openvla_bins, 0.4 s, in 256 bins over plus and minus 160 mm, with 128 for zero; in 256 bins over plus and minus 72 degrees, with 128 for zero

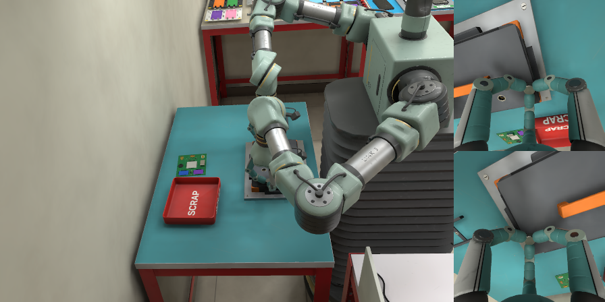R 129 -30 1300, 9 78 62, -82 41 -40, 13, tips 0 -14 132, 12 8 132, -13 8 132. L 117 90 1151, 9 78 62, 18 60 -78, 13, tips 0 15 132, 13 -7 132, -13 -7 132. Base. Camera 825, -9 -78 -62

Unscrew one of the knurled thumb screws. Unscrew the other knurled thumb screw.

127 128 128 131 151 146 38 128 123 129 133 132 129 123 131 129 128 127 128 130 151 147 37 128 132 129 133 126 129 124 126 129 128 128 128
